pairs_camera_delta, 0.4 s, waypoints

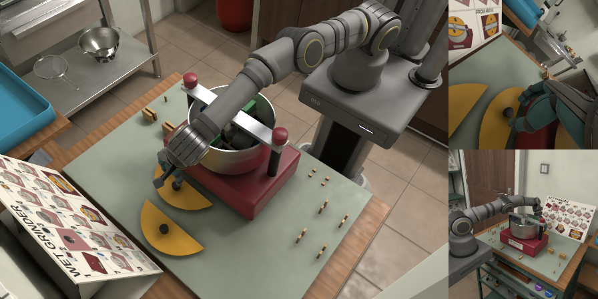R -122 64 869, 8 67 73, -57 -57 59, 34, tips 13 16 104, 20 63 106, 5 63 105. Base. Camera 828, 0 -59 -81

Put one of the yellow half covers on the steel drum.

position x=-1 y=+25 z=+39 rotation rx=+0.3 ry=-0.2 rz=+0.9 grip=+1 thumb thumb_x=+0 thumb_y=+0 thumb_z=+0 middle middle_x=+0 middle_y=+0 middle_z=+0 | base forward=+0 left=+0 turn_left=+0.0
